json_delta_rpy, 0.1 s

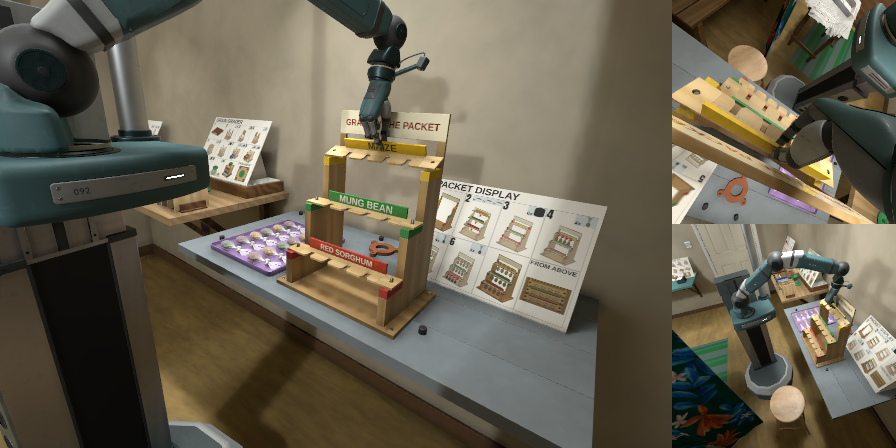R 331 547 379, 10 43 -89, -27 -85 -45, 0, tips 15 38 124, 16 54 125, 6 45 63. Base. Camera 646 -222 446, -46 82 -33, 86 50 4

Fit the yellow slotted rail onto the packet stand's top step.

{"arm": {"position": {"x": -0.2, "y": -0.3, "z": -1.1}, "rotation": {"roll": 0.4, "pitch": -0.1, "yaw": 0.0}}}
